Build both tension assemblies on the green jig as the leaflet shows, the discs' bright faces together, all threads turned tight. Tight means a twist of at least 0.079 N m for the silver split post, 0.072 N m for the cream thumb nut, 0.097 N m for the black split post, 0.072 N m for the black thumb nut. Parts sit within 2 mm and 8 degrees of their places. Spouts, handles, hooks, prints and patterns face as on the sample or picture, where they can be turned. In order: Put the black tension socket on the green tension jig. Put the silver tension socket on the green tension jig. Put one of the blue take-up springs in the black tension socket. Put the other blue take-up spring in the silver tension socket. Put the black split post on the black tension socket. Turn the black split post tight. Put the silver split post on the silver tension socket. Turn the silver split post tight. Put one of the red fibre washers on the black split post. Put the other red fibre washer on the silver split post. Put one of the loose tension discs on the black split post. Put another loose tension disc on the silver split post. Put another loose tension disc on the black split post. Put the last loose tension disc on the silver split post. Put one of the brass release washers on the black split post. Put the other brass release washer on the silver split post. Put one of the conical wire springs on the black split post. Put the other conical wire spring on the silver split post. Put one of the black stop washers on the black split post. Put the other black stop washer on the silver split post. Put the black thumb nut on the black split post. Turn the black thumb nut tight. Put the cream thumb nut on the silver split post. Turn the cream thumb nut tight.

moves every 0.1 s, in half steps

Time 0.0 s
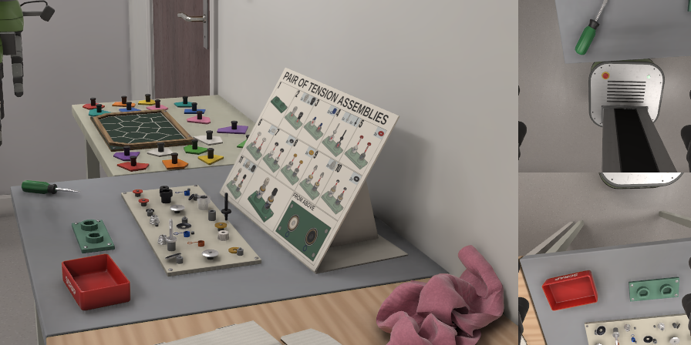C519 R404584545500600500474500597126t518426647i518574647m482574647r482426647e335549526 L389586627500600500526500403126t518574647i518426647m482426647r482574647e316550623

R498500499 L498500499
B504503501
B514510503
L501500503 B527520506
B538528508
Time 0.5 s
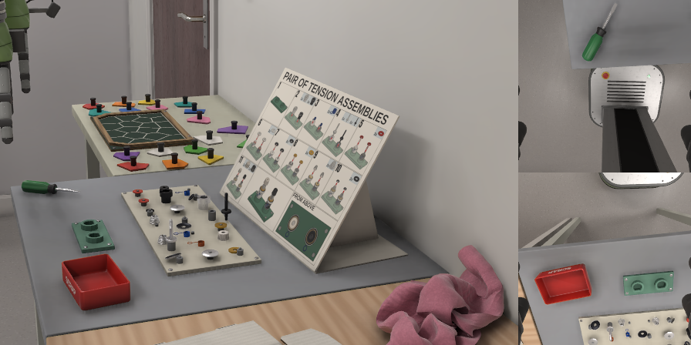C519 R406583548501600501473499596126t518426647i518574647m482574647r482426647e339549531 L391585631501600501527501404126t518574647i518426647m482426647r482574647e320550628

B543531510
B542530510
R502500504 B535525508
B523517505
hold
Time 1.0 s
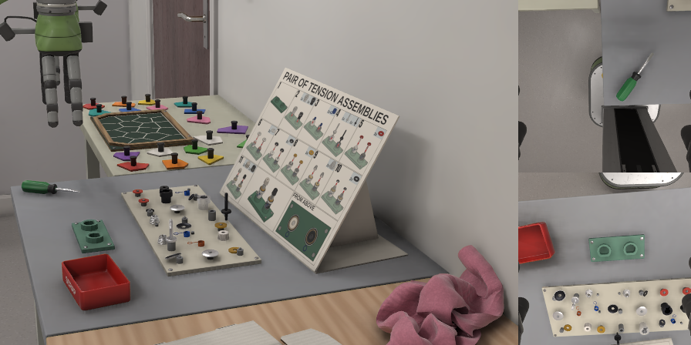C519 R425584575499600499470501595126t518426647i518574647m482574647r482426647e355549550 L407587656499600499530499405126t518574647i518426647m482426647r482574647e333550647

hold
hold
hold
hold
hold
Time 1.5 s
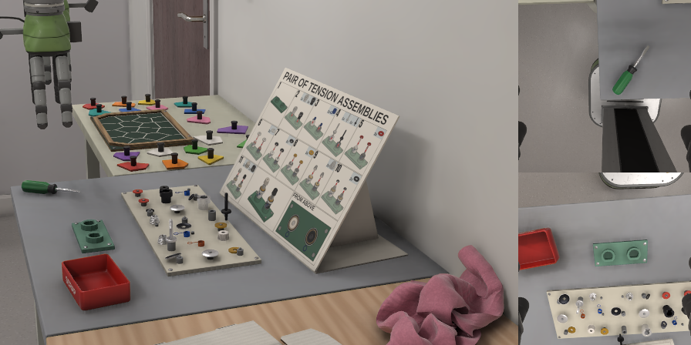C519 R423584571500600500470500595126t518426647i518574647m482574647r482426647e355549550 L404586653500600500530500405126t518574647i518426647m482426647r482574647e333550647

hold
hold
hold
hold
hold
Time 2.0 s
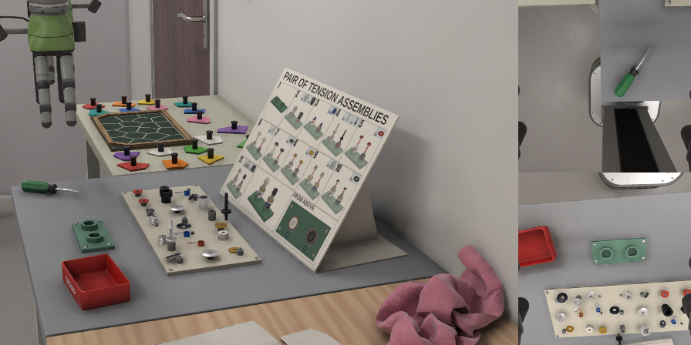C519 R423584572500600500470500595126t518426647i518574647m482574647r482426647e355549550 L405586654500600500530500405126t518574647i518426647m482426647r482574647e333550647

R500506500 L500506500
R502520501e502520501 L501520503e500520500
R501534503e500534500 L501536503e500534500
R499540502e500540500 L500542500e500540500
R497532501e500534500 L498532499e502534501
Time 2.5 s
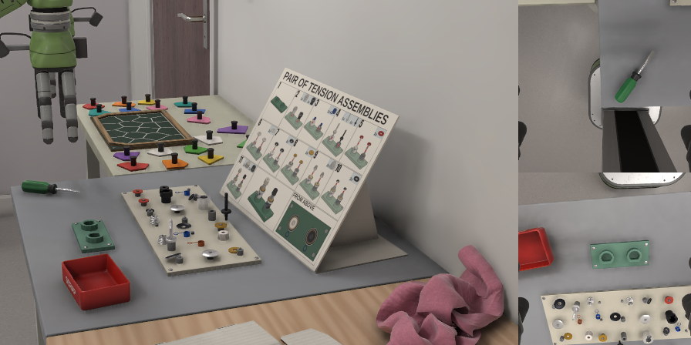C519 R424591572500600500470500595126t518426647i518574647m482574647r482426647e355555550 L405594654500600500530500405126t518574647i518426647m482426647r482574647e333556647

R498516499e500518500 L498516499e503520499
hold
hold
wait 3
R498500499
hold
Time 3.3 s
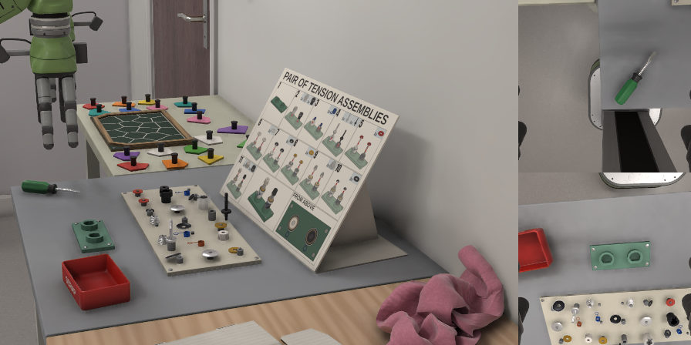C519 R424592572500600500470500595126t518426647i518574647m482574647r482426647e355557550 L405595654500600500530500405126t518574647i518426647m482426647r482574647e333558647

hold
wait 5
Rt500504500i500496500m500496500r500504500 L496500507500498500500
Rt500510500i500490500m500490500r500510500 L495500516500494500500
Rt500512500i500489500m500489500r500511500 L493500531500486500500
Rt500510500i500489500m500489500r500511500 L491498546500482500500
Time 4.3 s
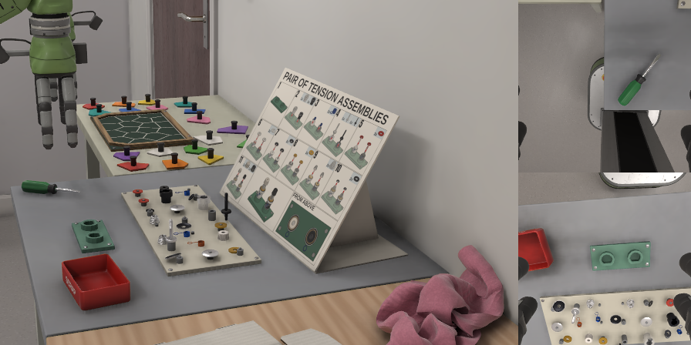C519 R423592572500600500470500595113t518436647i518564647m482564647r482436647e355557550 L405595657500600500534500406126t518574647i518426647m482426647r482574647e333558647

Rt500507500i500489500m500489500r500511500 L488498554500478500500
Rt500505500i500489500m500489500r500511500 L487500551500480500500
Rt500505500i500490500m500490500r500510500 L489500538502484501500
Rt500506500i500496500m500496500r500504500 L491500523502490501500
Rt500507500i500496500m500496500r500504500
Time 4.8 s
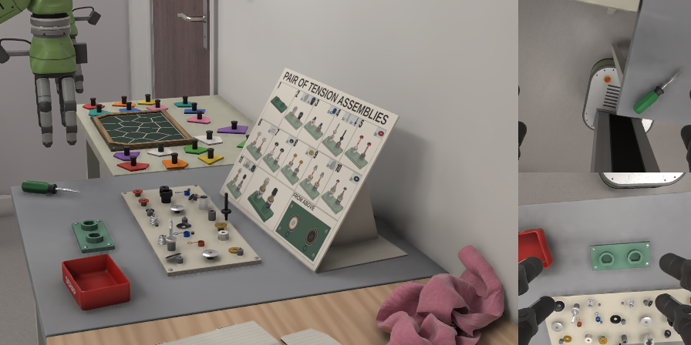C519 R423592572500600500470500595088t518446647i518550647m482550647r482450647e355557550 L402595668500600500548500412126t518574647i518426647m482426647r482574647e333558647

Rt500499500i500496500m500496500r500504500 L498500503
Rt500507500i500482499m500482499r500518499
Rt500502500i500499500m500499500r500501500
R501500503t500506500i500496500m500496500r500504500
R511500509t500500499i500502497m500502497r500498497
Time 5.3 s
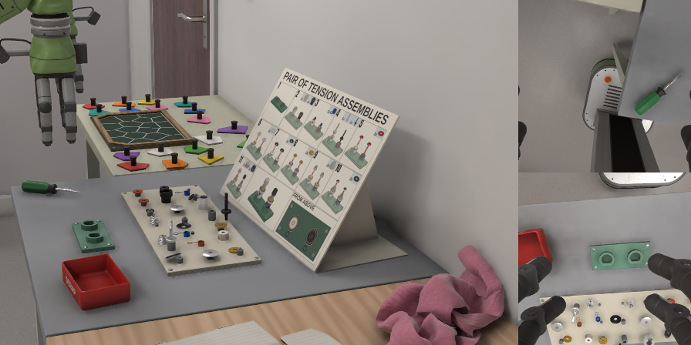C519 R424592572500600500470500595075t518452647i518543647m482543647r482457647e355557550 L402595669500600500549500413126t518574647i518426647m482426647r482574647e333558647

R526502518501498498500t500505498i500494489m500494489r500506489
R551510536502498497500t500509492i500490484m500490484r500510484
R570522555503498495500t500512487i500490487m500490487r500510487
R584534570502496492500t500512486i500490493m500490493r500510493e579536532
R587546579504494490500t500510491i500497498m500497498r500503498e577536535 Le500500500
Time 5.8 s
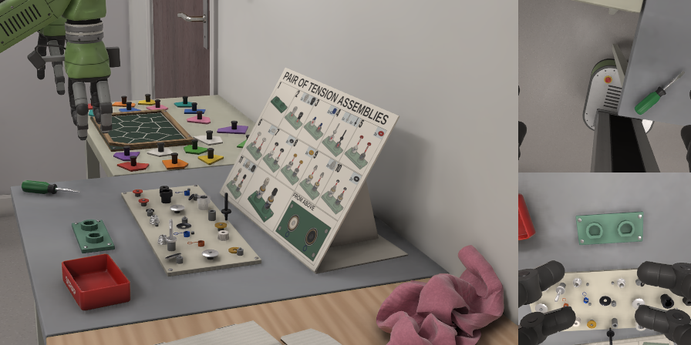C519 R438597583503600501468500595047t518466634i518529631m482529631r482471631e370562556 L402595669500600500549500413126t518574647i518426647m482426647r482574647e333558647

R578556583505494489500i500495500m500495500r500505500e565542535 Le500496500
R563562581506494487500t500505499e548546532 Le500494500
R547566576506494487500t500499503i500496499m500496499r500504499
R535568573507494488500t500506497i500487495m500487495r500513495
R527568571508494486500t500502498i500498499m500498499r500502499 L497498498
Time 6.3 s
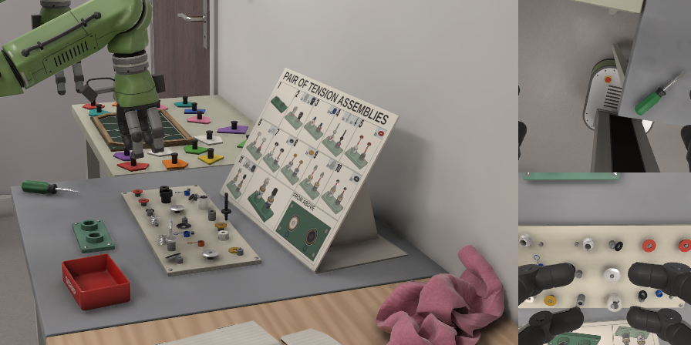C519 R454613604510599504463500593033t518473632i518522629m482522629r482478629e383572564 L402595669500600500549500413126t518574647i518426647m482426647r482574647e333558647

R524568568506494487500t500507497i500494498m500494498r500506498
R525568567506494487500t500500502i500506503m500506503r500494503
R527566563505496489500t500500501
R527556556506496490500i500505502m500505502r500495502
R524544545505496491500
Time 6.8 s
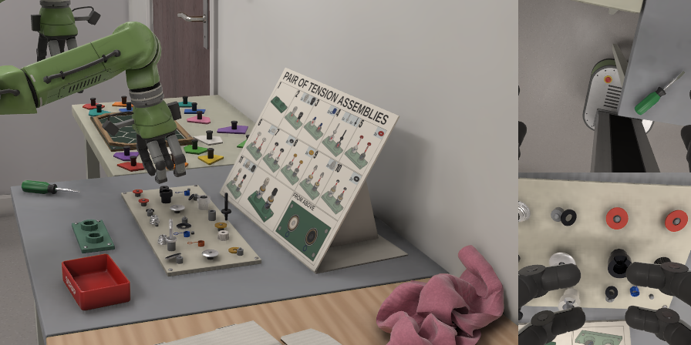C519 R461629620518598508459500591030t518476631i518523630m482523630r482477630e388577571 L402595669500600500549500413126t518574647i518426647m482426647r482574647e333558647

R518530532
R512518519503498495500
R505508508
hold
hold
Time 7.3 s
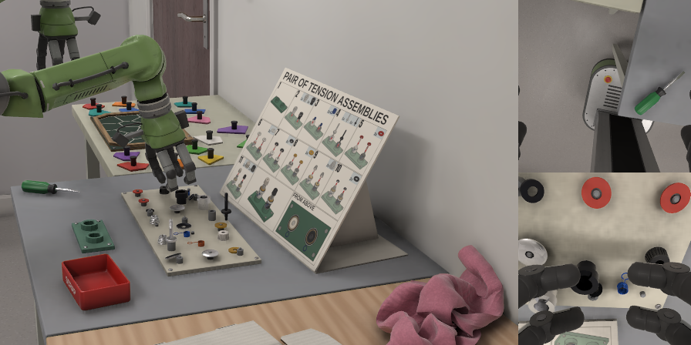C519 R465635626522597510457500590032t518476630i518524631m482524631r482476631e390578573 L402595669500600500549500413126t518574647i518426647m482426647r482574647e333558647

hold
R502496497501502498500
R507492497501504494500
R515494495504506490500
R520496494507508485500
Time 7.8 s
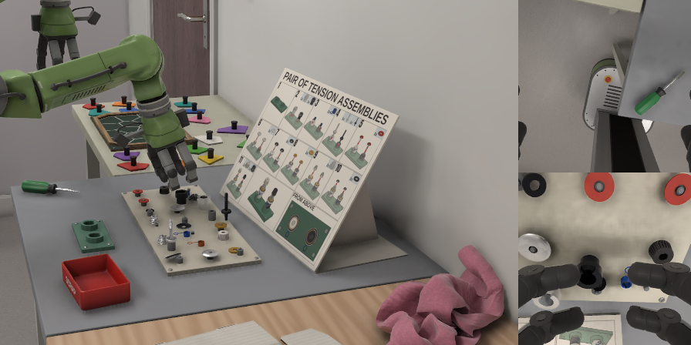C519 R467634626526596511459500591032t518476630i518524631m482524631r482476631e389578572 L402595669499600500549500413126t518574647i518426647m482426647r482574647e333558647

R523498493506510483500
R523500493506510483500
R517500496506508487500
R509500496504506493500
R504498498
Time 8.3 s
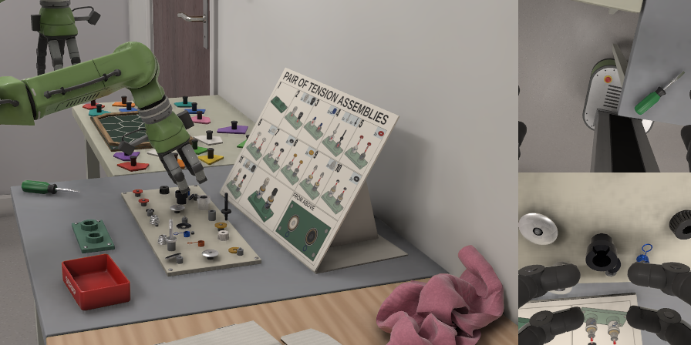C519 R472634624538592513467500594032t518476630i518524631m482524631r482476631e387580570 L402595669500600500549500413126t518574647i518426647m482426647r482574647e333558647

R501498498501500498500
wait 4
R498498499
hold
R498496499
hold
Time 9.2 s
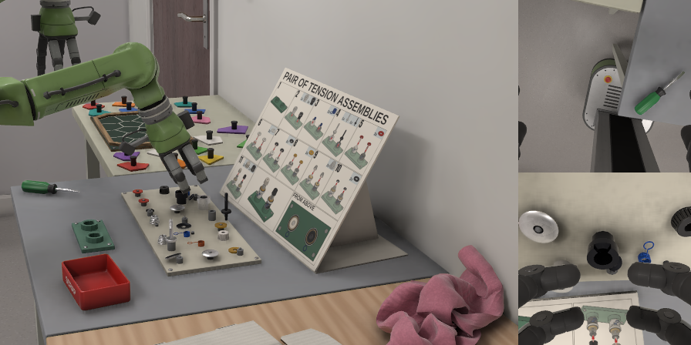C519 R473634624538591514467500594032t518476630i518524631m482524631r482476631e386580570 L402595669500600500549500413126t518574647i518426647m482426647r482574647e333558647

R498498499
hold
R498500499
R498502499
R498504499500498500500
R500506500
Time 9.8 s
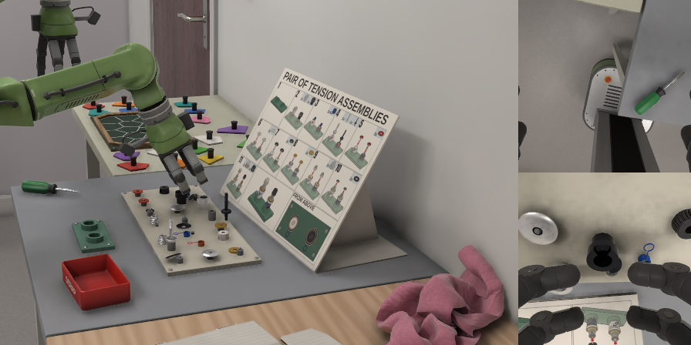C519 R473634624538591514466500594032t518476630i518524631m482524631r482476631e386580570 L402595669500600500549500413126t518574647i518426647m482426647r482574647e333558647

R500510500
R498514499
R497514498
R497512498
R498508499
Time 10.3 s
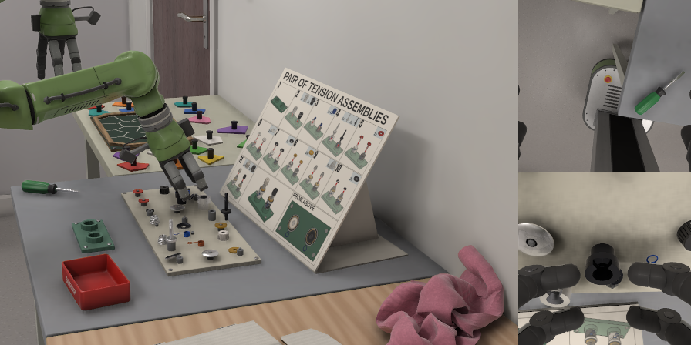C519 R473638624538591514466500594032t518476630i518524631m482524631r482476631e386581570 L402595669500600500549500413126t518574647i518426647m482426647r482574647e333558647

R498506499
hold
R498500499
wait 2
Rt500506500i500495500m500495500r500505500
hold
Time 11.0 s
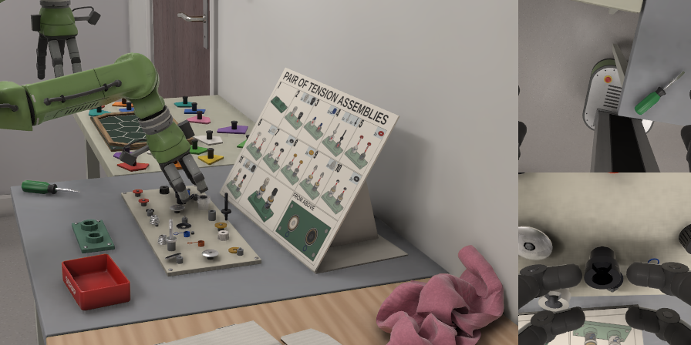C519 R473638625538591514466500594027t518479630i518522631m482522631r482478631e386581570 L402595669500600500549500413126t518574647i518426647m482426647r482574647e333558647

Ri500495500m500495500r500505500
Rt500502500i500495500m500495500r500505500
Rt500497500i500500499m500495500r500505500
Rm500495500r500505500
Ri500501500m500495500r500505500
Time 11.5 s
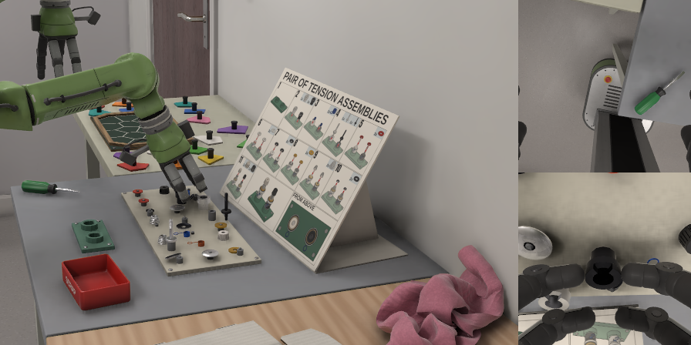C519 R473638625538591514466500594025t518479630i518519630m482515631r482485631e386581570 L402595669500600500549500413126t518574647i518426647m482426647r482574647e333558647

Rm500495500r500505500
Rm500495500r500505500
Rm500495500r500505500
Rm500495500r500505500
Rm500495500r500505500
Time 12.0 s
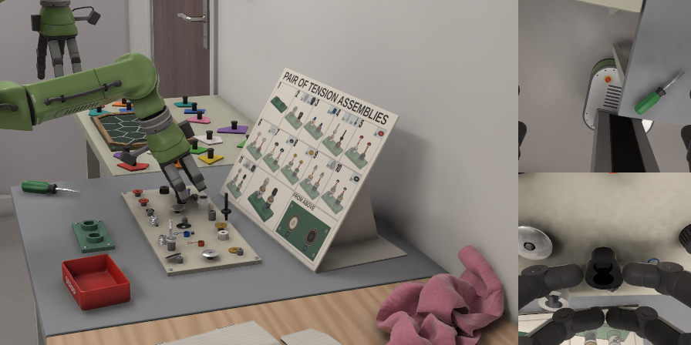C519 R473638625538591514466500594025t518478630i518520631m482507631r482493631e386581570 L402595669500600500549500413126t518574647i518426647m482426647r482574647e333558647

Rt500504500i500497499m500498499r500502499
Rt500507498i500493497m500495496r500505496
Rt500507500i500495500m500497499r500503499
Rt500502500i500499500m500498500r500502500
Rt500503499i500495498m500495498r500505498
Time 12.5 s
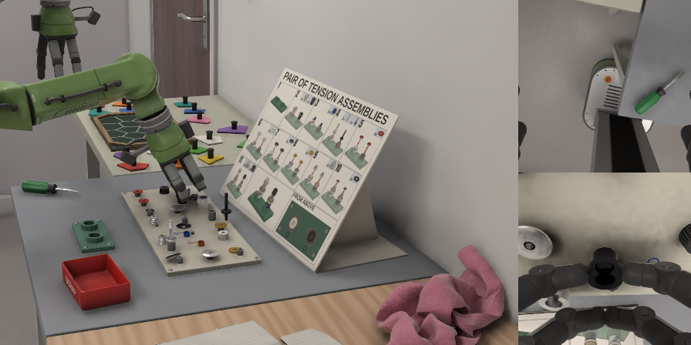C519 R473638625538591514466500594020t518483631i518519631m482507631r482493631e386581570 L402595669500600500549500413126t518574647i518426647m482426647r482574647e333558647

R498498499t500505497i500491495m500492495r500508495
Rt500506497m500491495r500509495
Rt500507497i500490496m500490495r500510495
R498496499
R498494496
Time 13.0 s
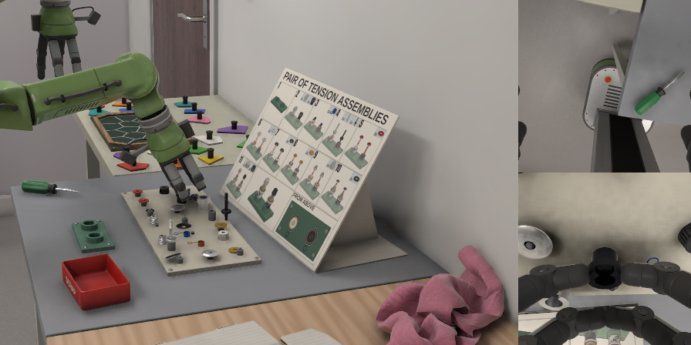C519 R473638625538591514466500594018t518483631i518518631m482506631r482494631e386581570 L402595669499600500549500413126t518574647i518426647m482426647r482574647e333558647

R493488489
R484482476
R472480462
R459482444
R450488429
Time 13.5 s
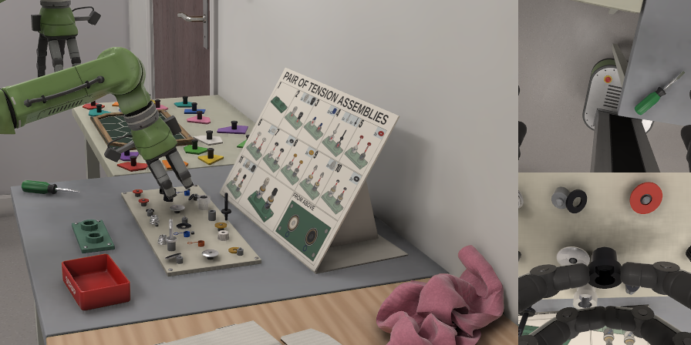C519 R467634617538591514466500594018t518483631i518518631m482506631r482494631e380583564 L402595669499600500549500413126t518574647i518426647m482426647r482574647e333558647

R442494418
R438498410
R436500409
R438500410
R438502413
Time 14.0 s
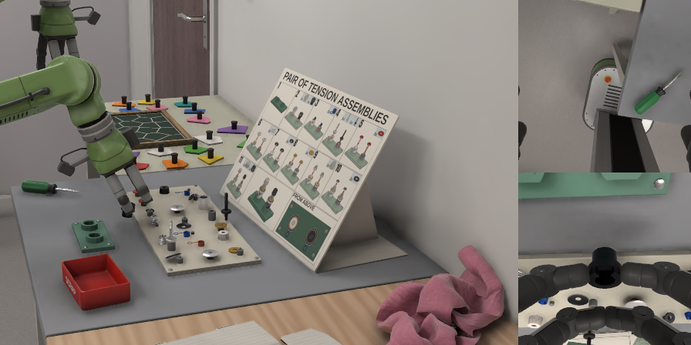C519 R452634594538591514466500594018t518483631i518518631m482506631r482494631e359584551 L402595668499600500549500413126t518574647i518426647m482426647r482574647e333558647

R445500422
R454500434498500499500
R464502452
R477504469
R487504483
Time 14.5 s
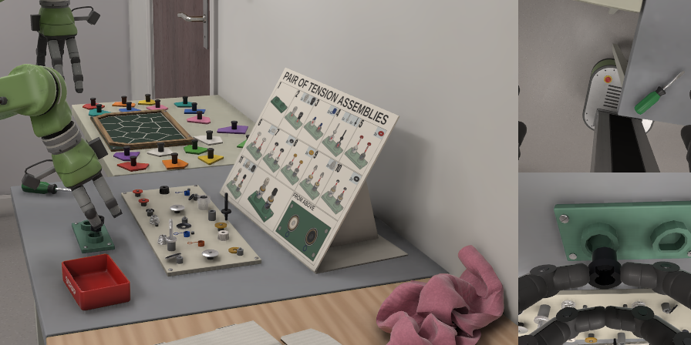C519 R440634579539591514465500594018t518483631i518518631m482506631r482494631e344582546 L402595668500600500549500413126t518574647i518426647m482426647r482574647e333558647

hold
hold
hold
hold
R497500498504500493500
R493502496508500484500
